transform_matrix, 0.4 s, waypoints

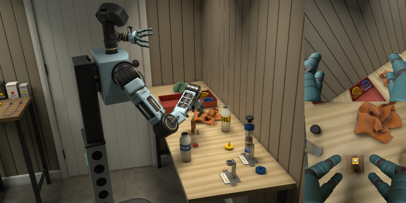R 469 -45 138, 21 51 -84, 92 -39 0, 48, tips 19 -32 131, 19 32 131, -19 32 131, -19 -32 131. L 369 390 515, 88 -47 -7, -46 -78 -43, 112, tips 19 66 131, 19 -66 131, -19 -66 131, -19 66 131. Base. Camera -206 -1568 902, 26 89 -38, 95 -30 -8
right matrix: 0.323 0.922 0.214 0.469 0.771 -0.387 0.506 -0.045 0.550 0.001 -0.835 0.138; gripper: 0.048; thumb: 0.019 -0.032 0.131; index: 0.019 0.032 0.131; middle: -0.019 0.032 0.131; ring: -0.019 -0.032 0.131
left matrix: -0.148 -0.456 0.878 0.369 -0.408 -0.780 -0.474 0.390 0.901 -0.428 -0.071 0.515; gripper: 0.112; thumb: 0.019 0.066 0.131; index: 0.019 -0.066 0.131; middle: -0.019 -0.066 0.131; ring: -0.019 0.066 0.131
base: 0.000 0.000 0.000

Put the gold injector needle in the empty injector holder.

right matrix: 0.323 0.922 0.213 0.468 0.770 -0.387 0.507 -0.045 0.550 0.001 -0.835 0.128; gripper: 0.042; thumb: 0.019 -0.027 0.131; index: 0.019 0.027 0.131; middle: -0.019 0.027 0.131; ring: -0.019 -0.027 0.131
left matrix: -0.149 -0.456 0.878 0.369 -0.409 -0.780 -0.474 0.390 0.900 -0.429 -0.070 0.515
